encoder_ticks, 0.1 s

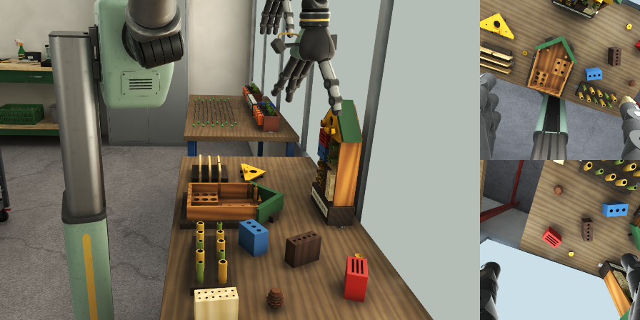R joints 15 132 -7 123 -71 37 22, 354 -466 494, 5 -1 -100, -19 98 -2, 126, tips 0 -76 145, 23 97 134, 0 74 147, -23 97 134. L joints 151 -2 -122 80 -71 66 -105, 485 -20 617, 0 0 -100, 0 -100 0, 126, tips 0 76 145, 23 -74 147, 0 -74 147, -23 -74 147. Torso joints 902. Base. Camera -92 -1209 659, 34 88 -33, 94 -35 4
2222,3552,1968,3453,1241,2473,2294,126,0,-76,145,23,97,134,0,74,147,-23,97,134,3767,2023,656,2962,1243,2794,858,126,0,76,145,23,-74,147,0,-74,147,-23,-74,147,902,0,0,2048

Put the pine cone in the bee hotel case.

2270,3516,1891,3453,1233,2422,2164,126,0,-75,145,23,102,129,0,74,147,-23,102,129,3767,2022,655,2961,1243,2795,857,126,0,76,145,23,-74,147,0,-74,147,-23,-74,147,902,0,0,2048
